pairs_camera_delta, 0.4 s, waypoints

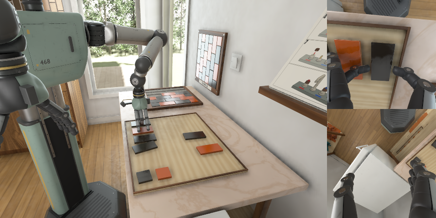R -267 70 385, 0 90 44, 51 -38 77, 126, tips 0 -75 145, 23 74 147, 0 74 147, -23 74 147. L -122 67 997, 1 90 44, -24 -43 87, 47, tips 0 33 129, 23 -99 132, 0 -32 131, -23 -103 129. Base. Camera 520, 0 -90 -44

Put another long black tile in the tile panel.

R: position x=+0 y=+0 z=+0 | L: position x=+0 y=-1 z=+1 grip=-1 thumb thumb_x=+0 thumb_y=+0 thumb_z=+0 index index_x=+0 index_y=-5 index_z=-5 middle middle_x=+0 middle_y=+0 middle_z=+0 ring ring_x=+0 ring_y=+0 ring_z=+0 | base forward=+0 left=+0 turn_left=+0.0
